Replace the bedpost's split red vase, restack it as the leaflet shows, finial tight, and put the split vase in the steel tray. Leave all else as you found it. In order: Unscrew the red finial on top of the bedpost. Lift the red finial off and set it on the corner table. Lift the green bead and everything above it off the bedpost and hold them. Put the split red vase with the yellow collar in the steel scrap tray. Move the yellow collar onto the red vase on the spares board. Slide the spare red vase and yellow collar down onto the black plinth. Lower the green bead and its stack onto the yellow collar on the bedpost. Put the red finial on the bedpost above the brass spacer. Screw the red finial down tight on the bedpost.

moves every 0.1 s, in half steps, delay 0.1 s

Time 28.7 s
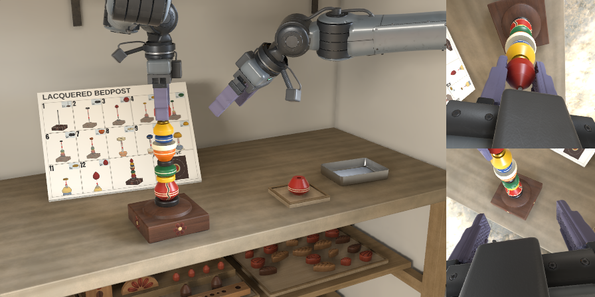C518 R500562535438571534548500588094e618517483 L465570545500600500512500401036e467501467

L500500500500392502500
L500500500498392500500
L500500498500392500500
L500500498500390500500
L500500498498390500500
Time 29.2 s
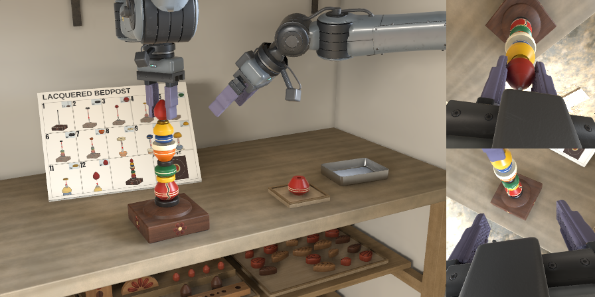C518 R500562535438571534548500588094e618517483 L465570545500600500592500461036e477508460

L500500498500392500500
L500500498500392500500
L500500500500392500500
L500500500500392500500
L502500498500392500500
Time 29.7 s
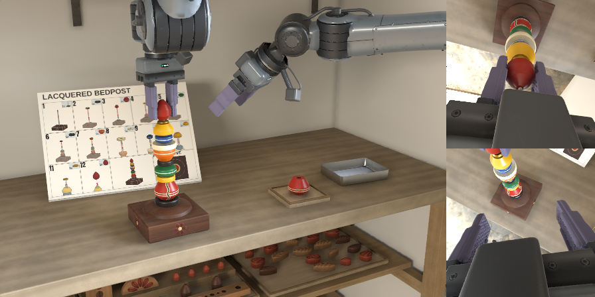C518 R500562535438571534548500588094e618517483 L465570545500600500580500560036e481510457

L502500500500392500500
L502500500500392500500
L502500500500392500500
L502500500500392500500
L502500500500392500500
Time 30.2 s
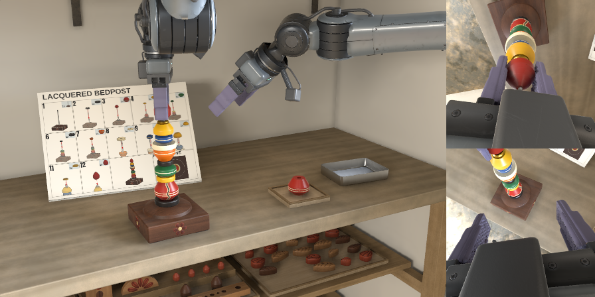C518 R500562535438571534548500588094e618517483 L465570545500600500488500599036e483510457

L502500500500392500500
L502500500500390500500e506492511
L500500500500392500500
L500500502500392500500
L500500502500392500500
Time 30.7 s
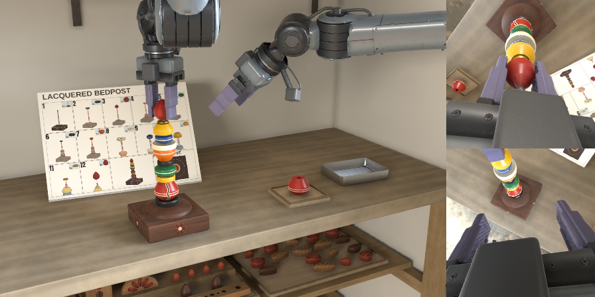C518 R500562535438571534548500588094e618517483 L465570545500600500408500539036e485508460

L500500502500392500500
L500500502500392500500e515482530
L500500502500392500500
L500500500500416500500
L500500500500460500500
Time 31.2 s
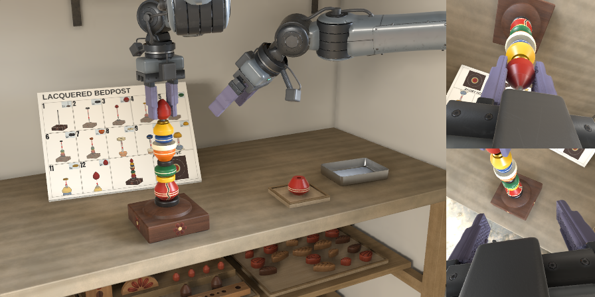C518 R500562534438571534548500588094e618517483 L465570545500600500420500440036e490504468

hold
hold
hold
L500500500500502500511
hold
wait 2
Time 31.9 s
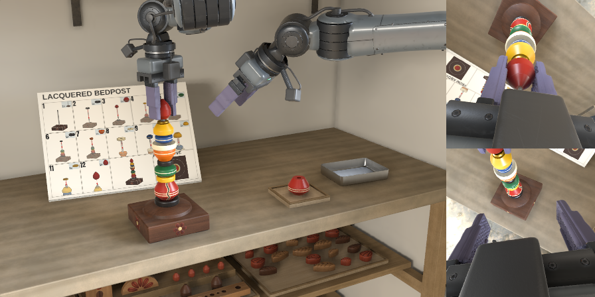C518 R500562535438571534548500588094e618517483 L465570545500600500432500427036e491502470

hold
hold
L498500500500524500500
L498500500500568500500
L500500500500600500500
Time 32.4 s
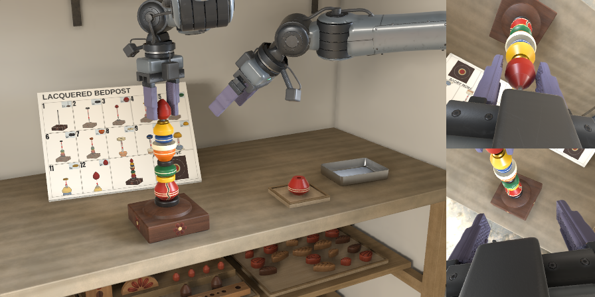C518 R500562535438571534548500588094e618517483 L465570545500600500422500438047e490503469

L500500500500608500500
L500500500500608500500
L500500500500608498500
L500500500500608498500
L500500500502608498500
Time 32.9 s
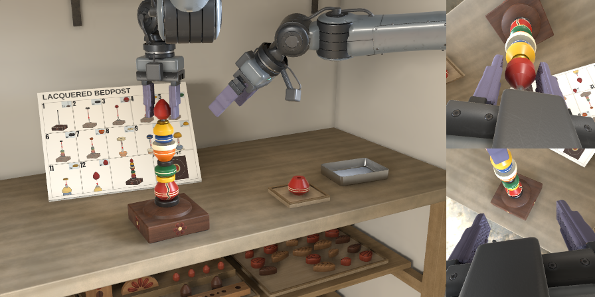C518 R500562535438571534548500588094e618517483 L465570545500600499407500536047e486507462

L500500500502608500500
L500500500502608500500
L500500500500608500500
L500500500500608500500
L500500500500608498500
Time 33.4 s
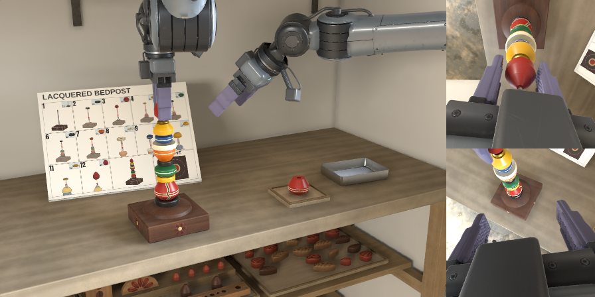C518 R500562535438571534548500588094e618517483 L465570545499600500484500599047e483510457

L500500500500608498500
L500500500500608500500
L500500500500610500500
L500500500500610498500
L498500500500608498500e486492512
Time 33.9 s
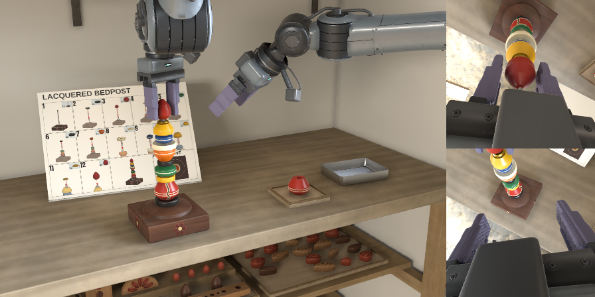C518 R500562535438571534548500588094e618517483 L465570545500600500578500563047e482510456

L500500500500608500500
L500500500500608500500
L500500500500608498500
L500500500500608498500
L500498502500608500500
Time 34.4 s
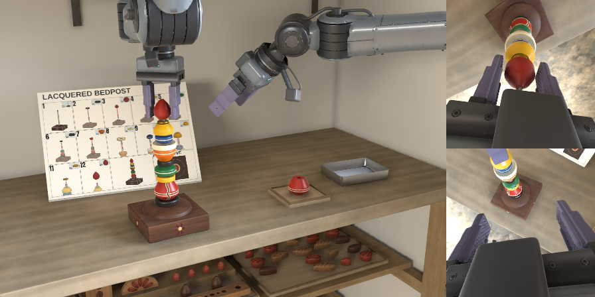C518 R500562535438571534548500588094e618517483 L465570545500600500593500464047e478508460

L500500500500608500500
L500500500500608500500
L500500500500608500500
L500500500500608498500
L498500500498608498500e478480516
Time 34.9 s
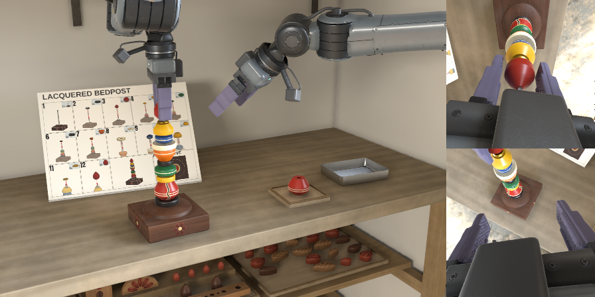C518 R500562535438571534548500588094e618517483 L465570545500600500515500401047e470503465

L498500500500608500500e493492505
L502502500500608500500e500500500
L500500498500608500500e500500500
L502498500500608500500e500500502
L500500500500610500500e496498503
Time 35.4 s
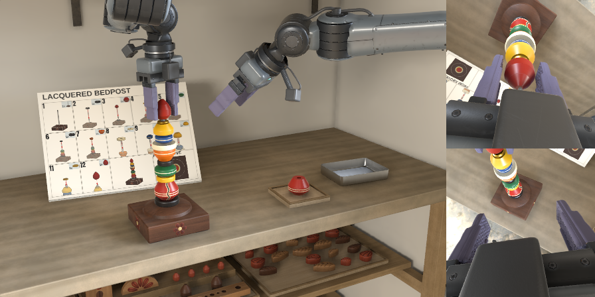C518 R500562535438571534548500588094e618517483 L465570545500600500423500437047e467500467

L500500502500610500500e487490506
L500500502500608500500
L498498500500608500500
L498500498500584498500
L500500500500540498500
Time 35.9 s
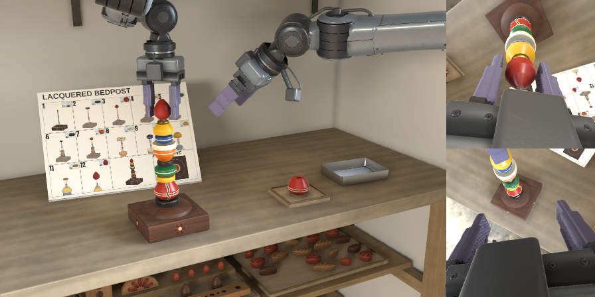C518 R500562535438571534548500588094e618517483 L465570545499600500406500533047e462496470

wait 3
L500500500500500500460
L500500500500500500460
L500500500500500500460
hold
hold
